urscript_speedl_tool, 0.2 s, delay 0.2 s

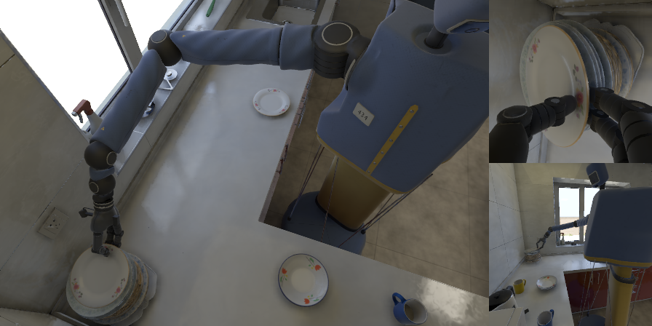R -499 1036 268, -13 78 -61, 17 62 76, 0, tips 0 -3 172, 15 18 177, -15 17 178. Base. Camera 1253, -2 86 51, 100 2 0

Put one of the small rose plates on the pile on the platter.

speedl(in_tool([0.001, -0.003, 0.011, -0.03, 0.00, 0.00]), a=5)
rq_move(255)
set_thumb([0.000, 0.000, 0.000])
set_index([0.000, 0.000, 0.000])
set_middle([0.000, 0.000, 0.000])
set_base([0.000, 0.000, 0.00])
